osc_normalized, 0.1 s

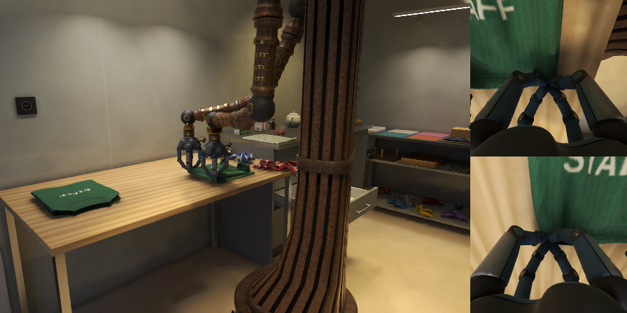R 627 -68 849, 0 0 -100, -43 90 0, 8, tips 0 -15 174, 14 -1 173, -2 13 173, -10 3 172. L 437 -1 850, 0 0 -100, -90 -43 -1, 7, tips 0 13 174, 14 -1 174, 0 -14 173, -8 2 171. Base. Camera -333 1443 1319, 40 -89 -22, -91 -41 0

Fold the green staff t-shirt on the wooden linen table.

[0.004, 0.004, 0.035, 0.000, 0.000, 0.000, 1.00, 0.000, 0.000, 0.000, 0.000, 0.000, 0.000, 0.000, 0.000, 0.000, 0.000, 0.000, 0.000, 0.002, 0.003, 0.033, 0.000, 0.000, 0.000, 1.00, 0.000, 0.000, 0.000, 0.000, 0.000, 0.000, 0.000, 0.000, 0.000, 0.000, 0.000, 0.000, 0.000, 0.000, 0.000]
